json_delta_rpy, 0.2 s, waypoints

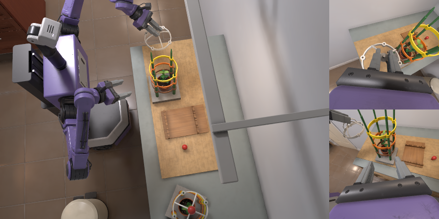R 361 -204 311, 72 36 -59, 44 -90 0, 60. L 552 74 299, 64 -40 -65, -53 -85 0, 22. Base. Camera 498 -697 1477, 2 30 -95, 99 -14 -2

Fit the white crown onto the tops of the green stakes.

{"right": {"position": {"x": 0.0, "y": -0.2, "z": 0.0}}, "left": {"position": {"x": -6.1, "y": -18.9, "z": 81.6}, "rotation": {"roll": -0.1, "pitch": -0.5, "yaw": -3.7}, "grip": 0.00}, "base": {"forward": -0.1, "left": 0.0, "turn_left": 0.0}}
